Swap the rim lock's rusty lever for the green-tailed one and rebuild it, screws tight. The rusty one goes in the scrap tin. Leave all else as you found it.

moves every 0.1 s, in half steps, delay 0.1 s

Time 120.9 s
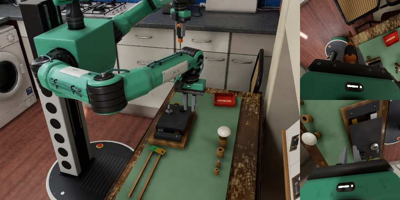C531 R534653482500600500408500539019e469593415 L536616602500600500555500417031e501588684

R461500596500516500500
R463506588502514501500
R471520569502510501500
R480530547502508501500
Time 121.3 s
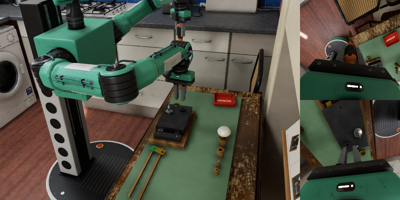C531 R527653502500600500413500549019e477591424 L536616602500600500555500417031e501588684

R489530524
R496522507
hold
R497502498
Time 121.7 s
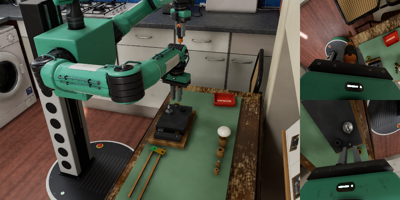C531 R524659508500600500415500552019e480594427 L536616602500600500555500417031e501588684

hold
hold
R498504499
R500510500e504502505
R500520500e504502505
